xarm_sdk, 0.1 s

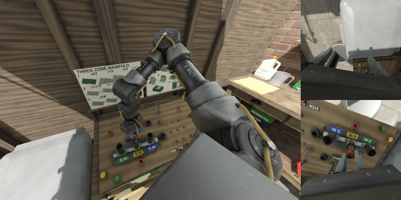R 407 -191 195, 0 0 -100, -19 98 0, 24. L 441 352 346, 0 0 -100, 80 -60 0, 110. Base. Camera 115 -56 693, 58 -51 -64, -66 -75 0
right.set_servo_cartesian([407.2, -191.0, 195.4, 179.8, -0.2, -169.0])
right.set_gripper_position(182)
left.set_servo_cartesian([440.6, 352.4, 346.3, 179.8, 0.0, 53.0])
left.set_gripper_position(850)
base.move(0.0, 0.0, 0.0)

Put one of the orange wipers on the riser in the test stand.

right.set_servo_cartesian([405.8, -190.9, 178.3, 180.2, 0.1, -169.0])
right.set_gripper_position(144)
left.set_servo_cartesian([440.7, 352.1, 346.3, 179.8, 0.0, 53.0])
